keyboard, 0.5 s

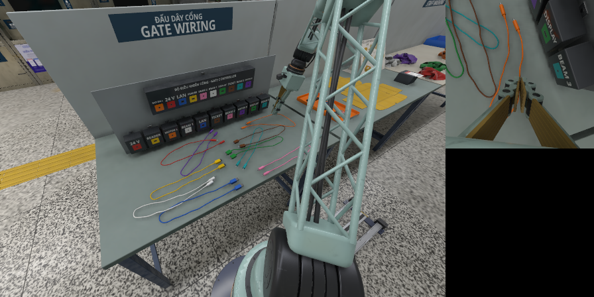R 322 561 903, -22 98 -1, -6 0 100, 2. Base. Head -29 44. Camera 631, 0 70 71, 100 0 0

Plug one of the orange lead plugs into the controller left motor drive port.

> d106 f8 s4 e8 x2
